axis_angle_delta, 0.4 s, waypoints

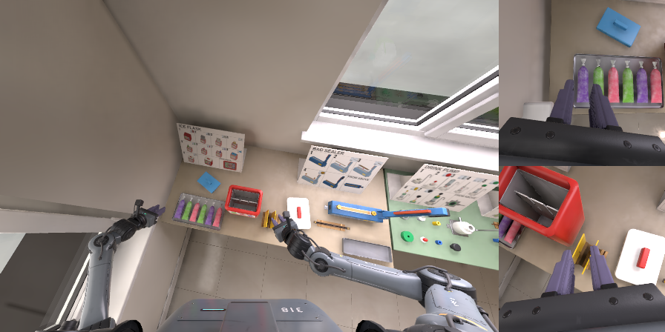R 264 -129 272, 48 23 -85, 43 -90 0, 26. L 320 471 209, 50 -18 -85, -34 -94 0, 26. Base. Head 0 69. Camera 216 1 1102, 36 0 -93, 0 -100 0

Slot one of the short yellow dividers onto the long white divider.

right position: 0.1 -0.2 0.1; rotation: -0.88 -0.45 -0.12 0.1
left position: 0.1 -0.3 0.0; rotation: -0.90 -0.43 -0.03 0.1
base: -0.8 1.2 -0.7
